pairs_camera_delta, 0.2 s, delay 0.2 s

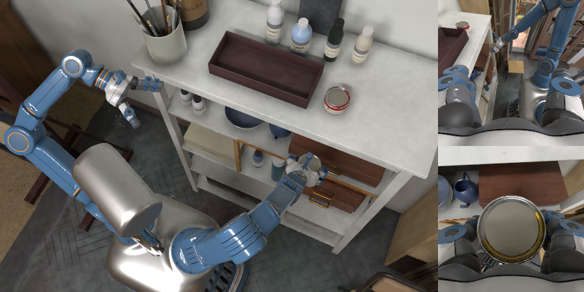R 303 70 1534, 45 -29 85, 83 49 -27, 71, tips 0 -47 116, 15 45 117, -16 48 117. L -214 -125 1308, 85 50 15, -39 80 -46, 115, tips 0 72 116, 15 -71 117, -15 -71 117. Camera 2871, -7 -39 -92

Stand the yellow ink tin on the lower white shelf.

R: position x=-33 y=+16 z=+98 rotation rx=-0.6 ry=-2.8 rz=-7.0 grip=-15 thumb thumb_x=+0 thumb_y=+22 thumb_z=-5 index index_x=+1 index_y=-18 index_z=-3 middle middle_x=+2 middle_y=-21 middle_z=-4 | L: position x=+0 y=+0 z=+0
